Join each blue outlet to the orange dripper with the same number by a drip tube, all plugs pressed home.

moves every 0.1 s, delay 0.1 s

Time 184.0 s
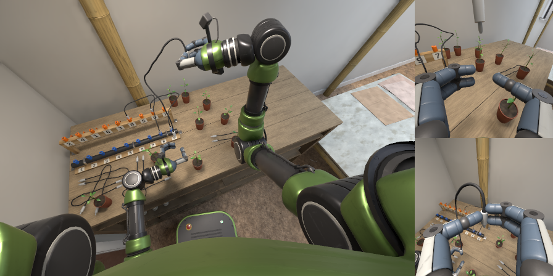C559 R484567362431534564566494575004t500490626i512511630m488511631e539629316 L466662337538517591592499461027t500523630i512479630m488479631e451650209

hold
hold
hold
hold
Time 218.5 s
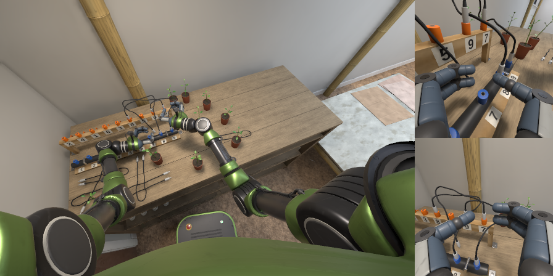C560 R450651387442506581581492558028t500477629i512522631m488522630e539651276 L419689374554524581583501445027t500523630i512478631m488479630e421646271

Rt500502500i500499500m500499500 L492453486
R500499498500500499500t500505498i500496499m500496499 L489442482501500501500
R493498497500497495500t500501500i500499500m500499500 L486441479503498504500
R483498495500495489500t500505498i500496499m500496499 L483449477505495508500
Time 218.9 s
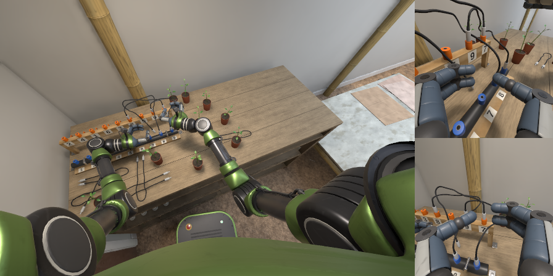C560 R450651387442507581581492558022t500480628i512519630m488520630e539651276 L416675370553525581583501445027t500523630i512478631m488479630e423648266

R471498493499492480500t500498502i500501501m500501501 L480463476508491513500
R461498491498492472500m500501501 L479476474509488515500
R449495488498493468500 L482488471504486506500
R441493483499494468500i500501500 L486496468497485495500
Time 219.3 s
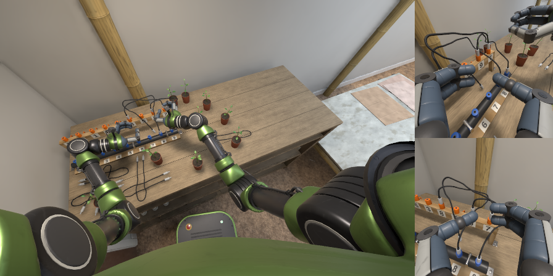C560 R440651385438520576573476565020t500481629i512518631m488518630e534648281 L409661362542525587587516453027t500523630i512478631m488478630e427652257

R441497478499496475500 L489504464492483487500
R447504478499498483500 L490509460490483485500
R457514484 L491511460491483490500
R466520494498500496500 L492510464493485495500
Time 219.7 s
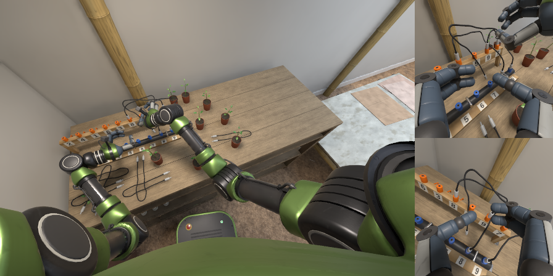C560 R420652379444540573558456569022t500480630i512519631m488519631e519641288 L404661350527528592596505471027t500523630i512478631m488478630e435654246

R473524507 L494507474495489499500
R476522517499501500500 L496504484497493501500
R481518520 L498502492
R486512517
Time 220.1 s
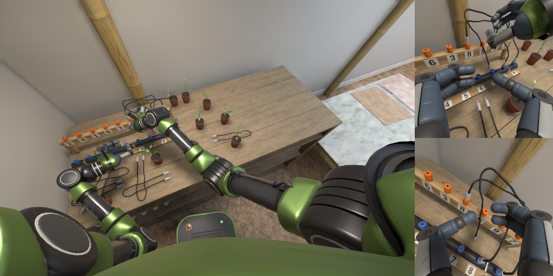C559 R408659380446543572557455569022t500480630i512519631m488519631e511635293 L400664341514534593599500485027t500523630i512478631m488478630e443655239

R493506510 L501499499500499500500
hold
L502498499
hold
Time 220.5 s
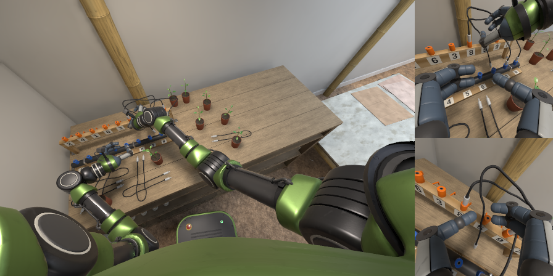C560 R405663385446543573557455569022t500480630i512519631m488519631e508631296 L400665340512534593599500487027t500523630i512478631m488478630e444655237

hold
R501499499
hold
L501500499
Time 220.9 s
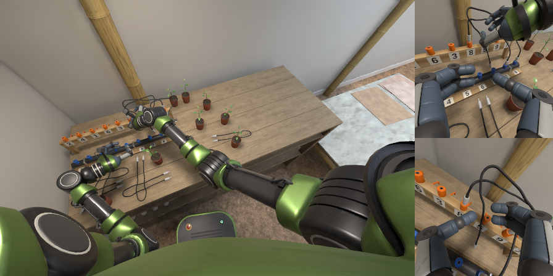C559 R405663385446543573557455569022t500480630i512519631m488519631e507630296 L400665340512534593599500487027t500523630i512478631m488478630e444655238

L501500499
hold
hold
hold
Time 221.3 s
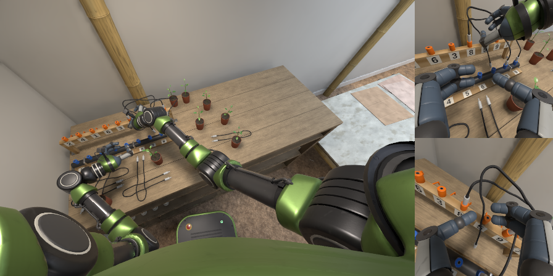C559 R405663385446543573557455569022t500480630i512519631m488519631e507631296 L400665340512534593599500487027t500523630i512478631m488478630e444655238

R496503506 L501499500
R490507512499500499500
R486510517
R487511517
R490509514
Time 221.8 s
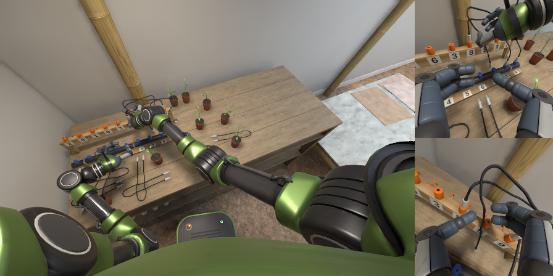C559 R402665388446544572557455569022t500480630i512519631m488519631e504625300 L400665340512534593599500487027t500523630i512478631m488478630e444655238

R494505510
R498502505
hold
hold
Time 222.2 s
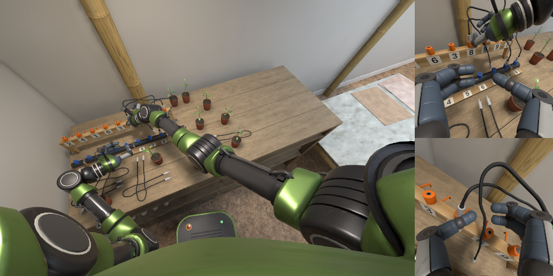C560 R399668393447544572557456569022t500480630i512519631m488519631e499617305 L400665340512534593599500487027t500523630i512478631m488478630e444655238

hold
Rt500505500i500496500m500496500
Ri500495500m500495500
Rt500506500i500495500m500495500
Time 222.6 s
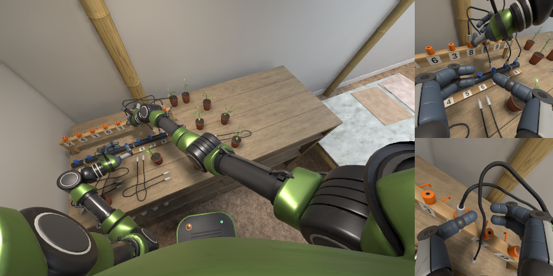C560 R398668393446544572557456569018t500482630i512517631m488517631e499616306 L400665340512534593599500487027t500523630i512478631m488478630e444655238

Rt500506500i500495500m500495500
Rt500506500i500495500m500495500
Rt500506500i500495500m500495500
Rt500506500i500495500m500495500
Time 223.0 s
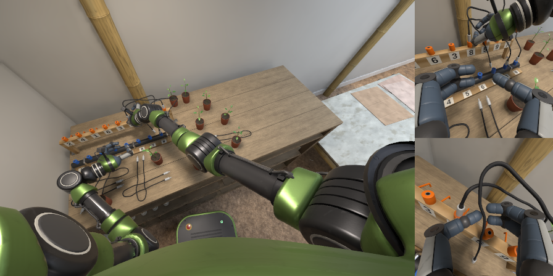C560 R398668393446544572557456569005t500489630i512511631m488511631e499616306 L400665340512534593599500487027t500523630i512478631m488478630e444655238

Rt500506500i500495500m500495500
Rt500506500i500495500m500495500
Rt500501499i500494499m500494499
Rt500503498i500498499m500498499
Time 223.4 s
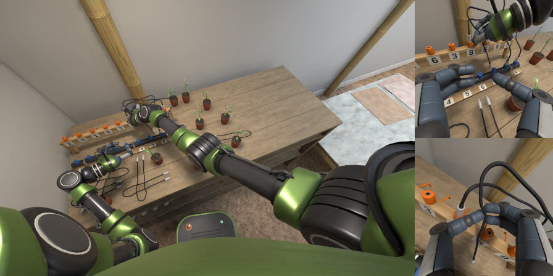C560 R398668393447544572557456569000t500493632i512508632m488508632e499616306 L400665340512534593599500487027t500523630i512478631m488478630e444655238

Rt500506496i500496497m500496497
Rt500508495i500496497m500495497
Ri500495497m500495497
Rt500507496
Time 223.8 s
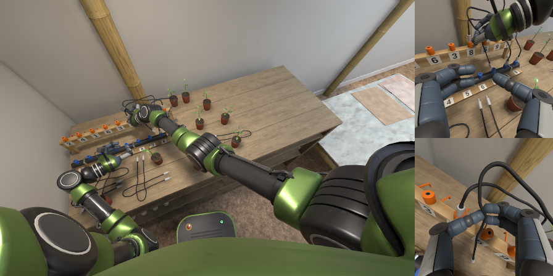C560 R398668393447544572557456569000t500493631i512508631m488508632e499616306 L400665340512534593599500487027t500523630i512478631m488478630e444655238

hold
hold
hold
R504495494
R507490489500501502500
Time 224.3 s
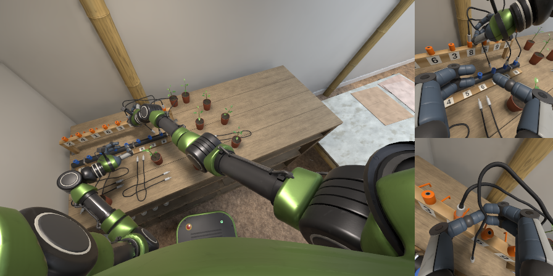C560 R398668393447544572557456569000t500494630i512507631m488508631e499616306 L400665340512534593599500487027t500523630i512478631m488478630e444655238

R511485483500501503500
R514480479499503505500
R515474478499504507500
R515469480498505509500
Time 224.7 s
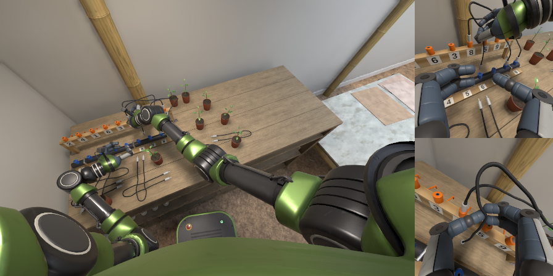C560 R402663387446543573560458568000t500494630i512507631m488508631e504626300 L400665340512534593599500487027t500523630i512478631m488478630e444655238

R514463484498506510500
R513459487497506511500
R512457490497507512500
R511457492497507513500
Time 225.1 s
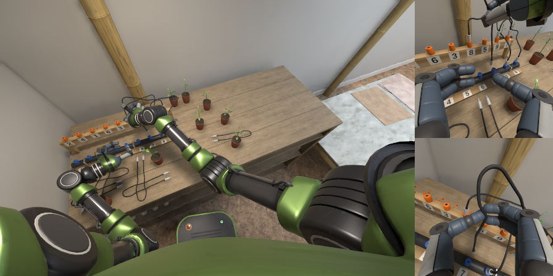C559 R406650382447539575569468565000t500494630i512507631m488508631e510634293 L400665340512534593599500487027t500523630i512478631m488478630e444655238

R510460494498507512500
R509464495498506512500
R508471496498505510500
R506478497498504508500
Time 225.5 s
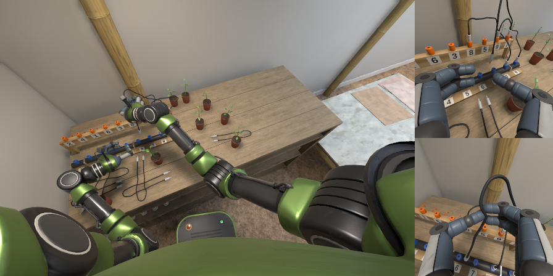C559 R409637380448533578578481560000t500494630i512507631m488508631e513637290 L400665340512534593599500487027t500523630i512478631m488478630e444655238

R505484498499503505500
R503490499499503503500
R502494499500502502500
hold
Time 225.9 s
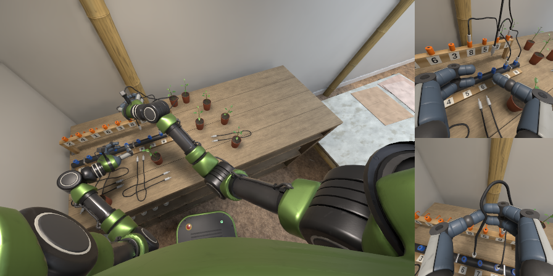C559 R411631380449532580581487557000t500494630i512507631m488508631e514638289 L400665340512534593599500487027t500523630i512478631m488478630e444655238

hold
hold
L501499499
hold
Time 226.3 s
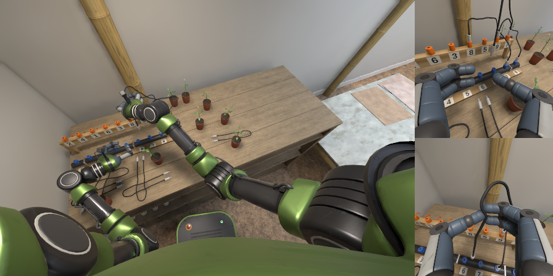C559 R411631380449531580582488556000t500494630i512507631m488508631e514638289 L400665340512534593599500487027t500523630i512478631m488478630e444655238

hold
hold
L502499501501501501500
L505499513502505502500
